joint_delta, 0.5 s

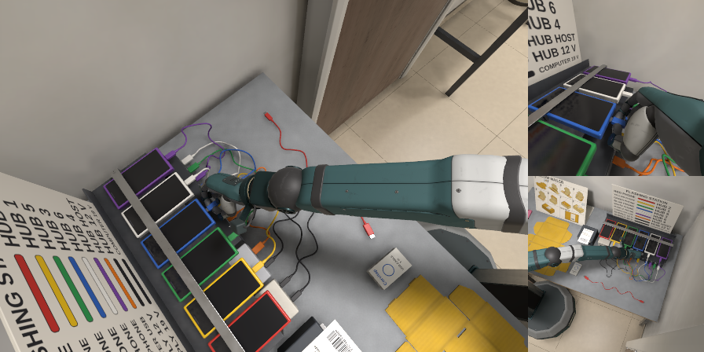R joints -38 91 31 10 52, 684 540 108, -3 58 -81, 100 -1 -4, 0, tips 14 39 104, 18 59 108, 6 45 63. Torso joints 814. Base. Camera 497 501 719, 27 -16 -95, -64 -77 -5

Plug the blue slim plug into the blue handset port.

R500485541452512500t504508497i503487493m500500500 B500500501
